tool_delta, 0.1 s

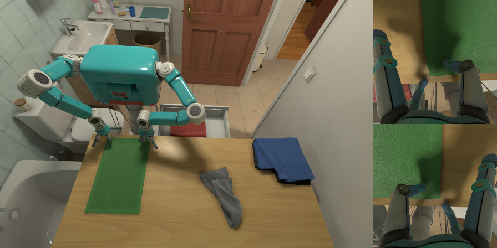R -456 1022 581, 5 100 -5, -68 7 73, 48, tips 0 -31 123, 96 0 109, 0 31 123, -96 0 109. L -206 1022 578, -5 100 -5, -72 -7 -69, 48, tips 0 30 123, 97 0 108, 0 -30 123, -96 0 109. Base. Camera 1881, 4 82 57, 100 -4 0

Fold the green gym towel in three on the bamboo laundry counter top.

R500500501500500500499t500500500i500500500m500500500r500500500 L500500501500500500499t500500500i500500500m500500500r500500500
